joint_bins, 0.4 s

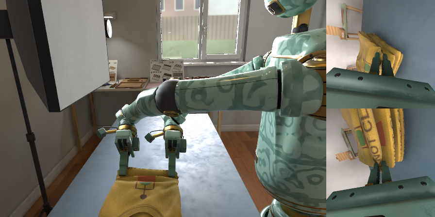R joints 75 13 -91 90 111 -43 55, 403 155 83, -19 79 -58, 17 -56 -81, 8. L joints 94 -6 -128 40 148 -144 -63, 545 196 87, -27 77 -58, 17 -56 -81, 8. Torso joints 282. Base. Camera 250 676 461, 30 -90 -30, -95 -31 -2

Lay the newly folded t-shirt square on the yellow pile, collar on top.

129 128 129 129 128 129 129 79 131 130 128 134 129 129 131 78 128 128 128 128
